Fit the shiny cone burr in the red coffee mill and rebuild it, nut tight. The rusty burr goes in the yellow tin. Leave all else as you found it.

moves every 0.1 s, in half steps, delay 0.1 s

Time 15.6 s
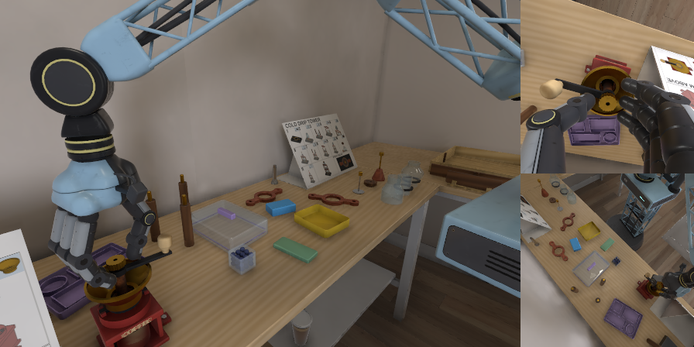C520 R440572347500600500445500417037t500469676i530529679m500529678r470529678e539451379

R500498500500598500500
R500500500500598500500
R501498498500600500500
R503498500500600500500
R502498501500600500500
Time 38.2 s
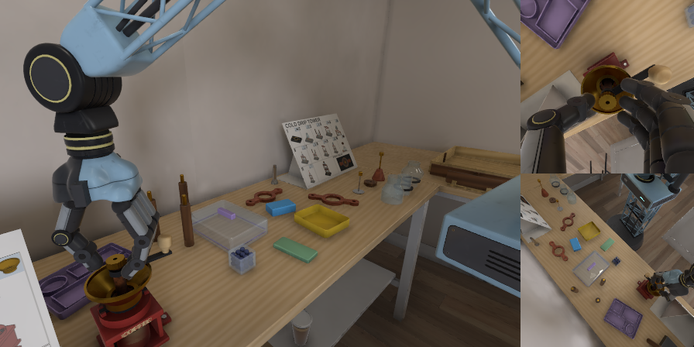C520 R440571347499600499599501516037t500469676i530529678m500529678r470529678e542447335

Rt500503500i500499500m500498500r500499500
R499498502501500498500t500506500i500495500m500495500r500496500
R499496502
R498496499t500506500m500495500r500496500
Ri500496500m500496500r500496500
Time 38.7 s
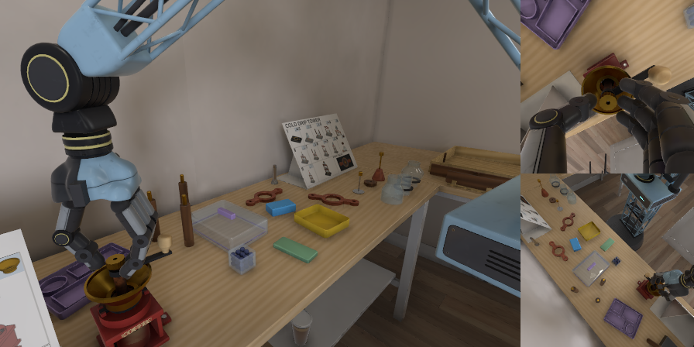C520 R440571347500600500599500516030t500473676i530526678m500526678r470526678e542448335

R500498500t500502499i500499500m500499499r500499500
Rt500506497i500498499m500496498r500498499
Rt500507497i500498499
Rt500508497i500497499m500495499r500497499
Rt500510496i500496499m500493498r500496499
Rt500511496i500496499m500492498
Rt500511496i500496499m500490497r500496499
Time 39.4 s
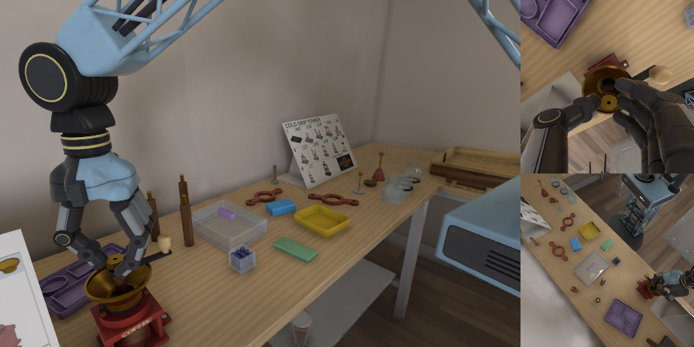C520 R440570347500600500599500517023t500479674i530520677m500525678r470520677e542448335

hold
Rt500509497
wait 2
Rt500510497
R502498501500494500500
R502496501500460500500i500499500m500489497
R503496502500424500500r500499500
